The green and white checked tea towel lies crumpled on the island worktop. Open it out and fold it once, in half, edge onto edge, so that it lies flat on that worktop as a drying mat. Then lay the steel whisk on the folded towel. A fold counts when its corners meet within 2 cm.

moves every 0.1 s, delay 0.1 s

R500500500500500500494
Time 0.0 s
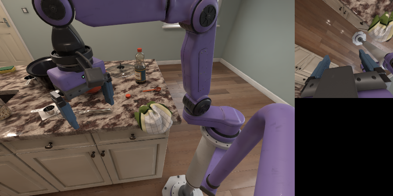C539 R464563310500600500561500579094e526511337

R505506512500504500500
R512515531500510500488
R517521543500514500500
R518523546500515500483
R518522546500515500500
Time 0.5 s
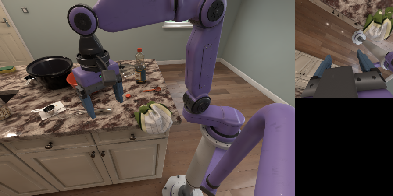C539 R470570324500600500573500569077e533509343

R518522546500515500494
R517522546500515500500
R518522546500515500494
R518522545501515500500
R517522545501514500494
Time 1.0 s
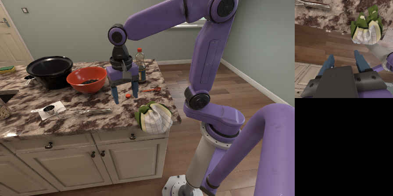C539 R479582350499600499589501545065e544508352

R517522546500514499500
R518522546500515499495
R518523545501515500500
R518523544501515500495
R516525540500513500500
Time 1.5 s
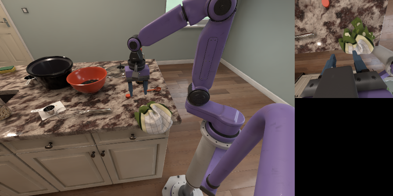C539 R489595375500600500598500518049e548508359

R513528535500510500495
R510531530501508500500
R508533526501507500496
R508535523500506500500
R508535522500506500500
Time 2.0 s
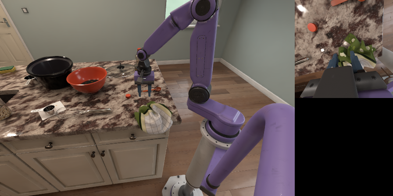C539 R496614394500600500600500500040e538510371

R506526517500504500500
hold
R500501501501501500500
hold
R500500500500500500500
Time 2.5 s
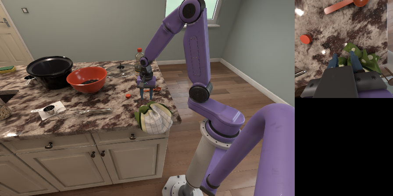C539 R497621398500600500600500495040e534512375

R500500500
hold
R500505500500499500500
R500512500
R501517501500498500500
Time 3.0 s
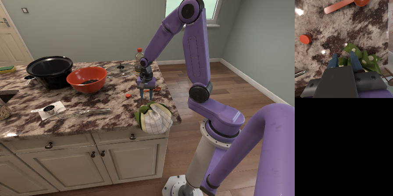C539 R497623398500600500600500496040e532513377

R501519501500497500500
R501519501
R501518501500498500489
R502513501
R504505500500499500479
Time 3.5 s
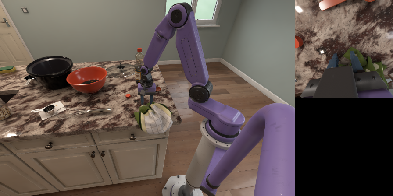C539 R498632399501600500600499500030e526517381

R505503500
R506503500500500501491
R508503500
R507503499500500500495
R506503499500500500495
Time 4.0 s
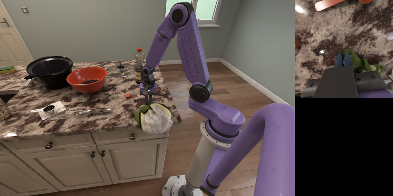C539 R501632399500600500600500501002e528516381

hold
hold
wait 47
R500496499
R499486499
R496478500
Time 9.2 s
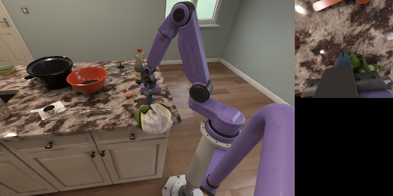C539 R501631399500600500600500501002e530514380

R495474500
R497481499
R499492500
hold
R500500500
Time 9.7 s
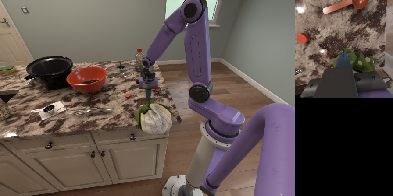C539 R500622399500600500600500501002e535512376

hold
R498485499
R496463497500499500500
R495450496e531492481
R495446495500498499500
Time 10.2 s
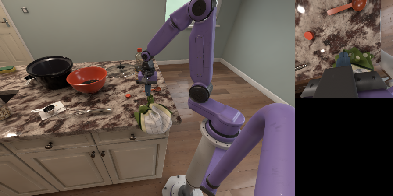C539 R498608398499600500600501502002e544509370

R495446494
R495447493499499500500
R497451487499498500500
R499456478500497500500
R501460469500497500500
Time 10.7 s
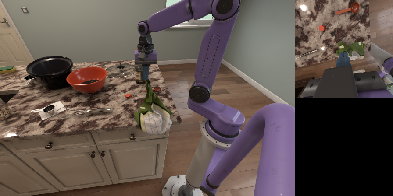C539 R496580391500600500600500506002e555508361

R502463462500496500500
R503467458500496500500
R503471457500496499500
R505481456499497499500
R506495454499498500500
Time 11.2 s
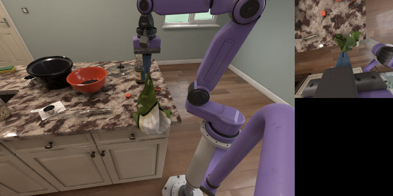C539 R498564368500600500599500512002e564510354

R507509453
R508519453
R509523452e508504501
R509523452
R509523452
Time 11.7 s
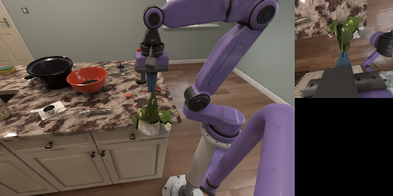C539 R503572345500600500599500513002e569512352

R508524452
R506517465
R503507484
hold
hold
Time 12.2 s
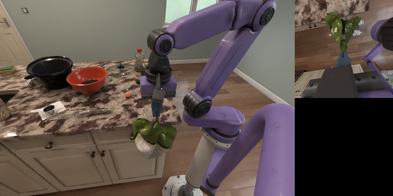C539 R506580327500600500599500513002e568513352

hold
hold
hold
hold
hold
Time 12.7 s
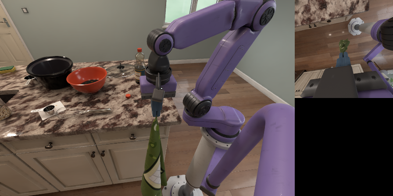C539 R506580327500600500599500513002e568513352

hold
hold
hold
hold
hold
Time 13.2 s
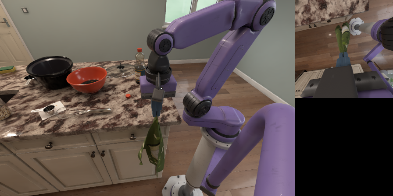C539 R506580327500600500599500513002e568513352

hold
hold
hold
hold
hold
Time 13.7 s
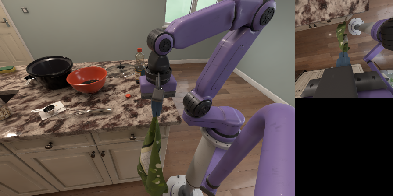C539 R506580327500600500599500513002e568513352

hold
hold
hold
hold
hold
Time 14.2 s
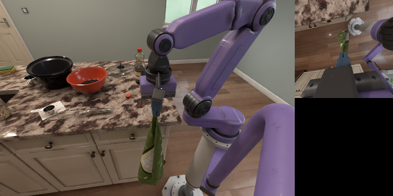C539 R506580327500600500599500513002e568513352

hold
hold
hold
hold
hold
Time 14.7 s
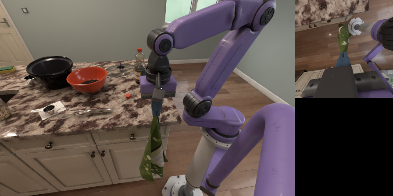C539 R506580327500600500599500513002e568513352

hold
hold
hold
hold
hold
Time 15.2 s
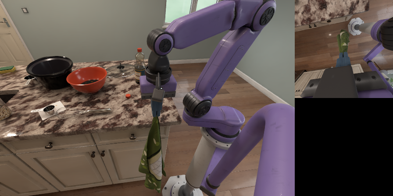C539 R506580327500600500599500513002e568513352

hold
hold
hold
hold
hold
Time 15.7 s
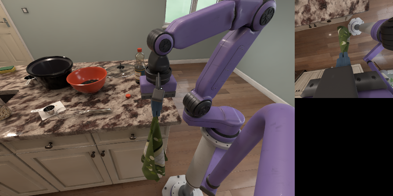C539 R506580327500600500599500513002e568513352

hold
hold
hold
hold
hold
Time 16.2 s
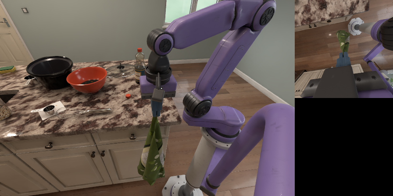C539 R506580327500600500599500513002e568513352

hold
hold
hold
hold
hold
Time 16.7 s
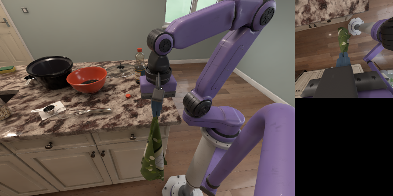C539 R506580327500600500599500513002e568513352

hold
hold
hold
hold
hold
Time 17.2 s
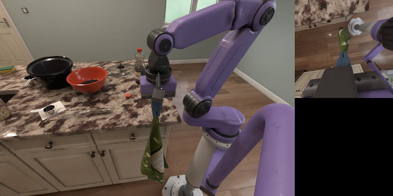C539 R506580327500600500599500513002e568513352

hold
hold
hold
hold
hold
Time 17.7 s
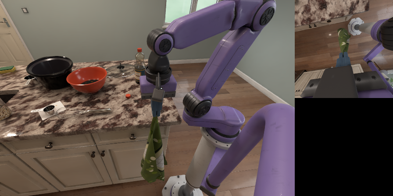C539 R506580327500600500599500513002e568513352

hold
hold
hold
hold
hold
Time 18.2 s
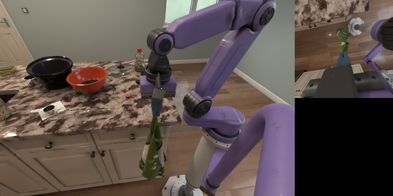C539 R506580327500600500599500513002e568513352

hold
hold
hold
hold
hold
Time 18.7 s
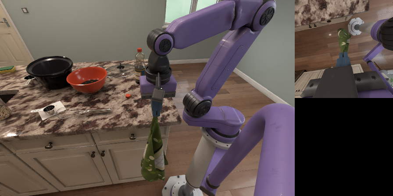C539 R506580327500600500599500513002e568513352

hold
hold
hold
hold
hold
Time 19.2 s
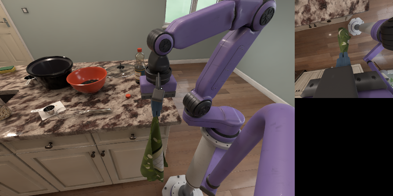C539 R506580327500600500599500513002e568513352

hold
hold
hold
hold
hold
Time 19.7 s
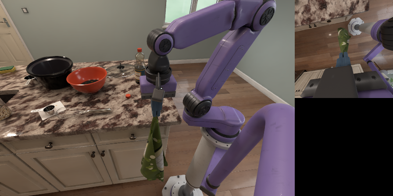C539 R506580327500600500599500513002e568513352

hold
hold
hold
hold
hold
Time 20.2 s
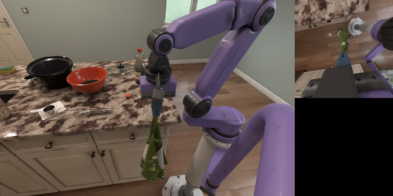C539 R506580327500600500599500513002e568513352

hold
hold
hold
hold
hold
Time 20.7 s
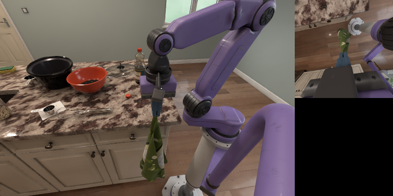C539 R506580327500600500599500513002e568513352

hold
hold
hold
hold
hold
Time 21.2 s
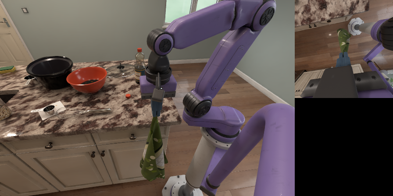C539 R506580327500600500599500513002e568513352

hold
hold
hold
hold
hold
